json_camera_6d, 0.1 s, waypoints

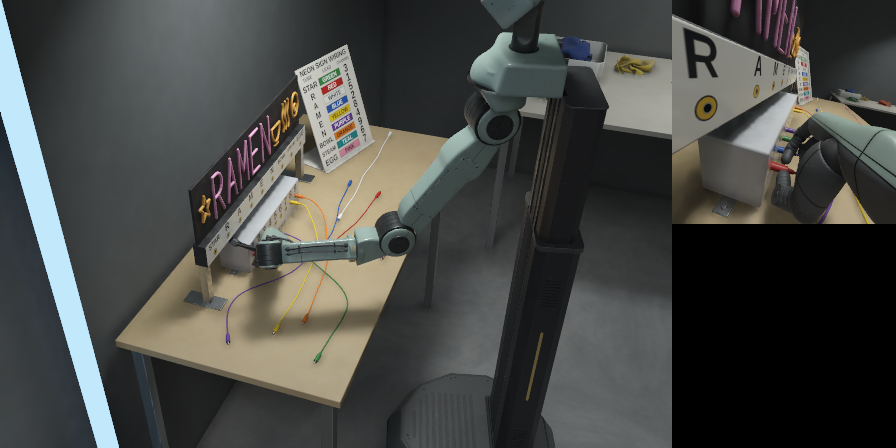R -228 95 2264, -35 49 80, 38 -71 60, 4, tips 21 39 129, 25 70 132, 8 54 77, -14 51 68. Base. Camera 2305, 0 -81 -59
{"arm": {"position": [-0.228, 0.095, 2.264], "rotation": [-0.857, -0.512, -0.064, 0.378, -0.707, 0.597], "gripper": 0.004, "thumb": [0.021, 0.039, 0.129], "index": [0.025, 0.070, 0.132], "middle": [0.008, 0.054, 0.077], "ring": [-0.014, 0.051, 0.068]}, "base": [0.000, 0.000, 0.000]}

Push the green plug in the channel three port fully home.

{"arm": {"position": [-0.228, 0.095, 2.264], "rotation": [-0.858, -0.509, -0.070, 0.372, -0.709, 0.600], "gripper": 0.001, "thumb": [0.022, 0.042, 0.129], "index": [0.024, 0.071, 0.131], "middle": [0.008, 0.052, 0.086], "ring": [-0.014, 0.050, 0.075]}, "base": [0.000, 0.000, 0.000]}
